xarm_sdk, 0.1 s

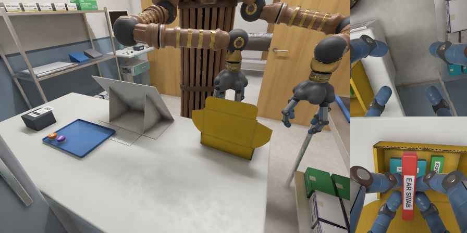R 545 85 164, -1 -1 -100, 92 40 -2, 23, tips 0 -23 177, 20 4 176, 3 20 176, -21 -3 176. L 604 376 139, 0 0 -100, -21 98 0, 89, tips 0 54 179, 55 0 179, 0 -54 179, -55 0 179. Base. Camera 1256 -55 549, -85 -11 -52, -11 99 -4
right.set_servo_cartesian([544.7, 84.7, 164.0, -179.1, 0.1, 113.4])
right.set_gripper_position(101)
right.move_thumb(0.0, -23.1, 176.6)
right.move_index(19.6, 4.4, 175.8)
right.move_middle(3.4, 19.8, 175.8)
right.move_ring(-20.7, -3.5, 176.1)
left.set_servo_cartesian([603.6, 375.7, 138.8, 179.9, 0.1, -167.9])
left.set_gripper_position(387)
left.move_thumb(0.0, 54.3, 179.2)
left.move_index(54.7, 0.3, 179.0)
left.move_middle(-0.1, -54.3, 178.6)
left.move_ring(-54.7, 0.0, 179.0)
base.move(0.0, 0.0, 0.0)

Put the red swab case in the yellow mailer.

right.set_servo_cartesian([558.5, 132.9, 128.2, -180.1, 0.0, 111.3])
right.set_gripper_position(35)
right.move_thumb(1.0, -12.1, 170.1)
right.move_index(7.8, -10.7, 169.0)
right.move_middle(-9.9, 8.1, 168.9)
right.move_ring(-7.6, 10.5, 168.1)
left.set_servo_cartesian([603.8, 375.4, 138.5, 179.9, 0.1, -167.9])
left.set_gripper_position(388)
left.move_index(54.9, 0.3, 178.9)
left.move_middle(-0.1, -54.0, 178.7)
left.move_ring(-54.8, 0.2, 178.8)
base.move(0.1, -0.1, 0.0)
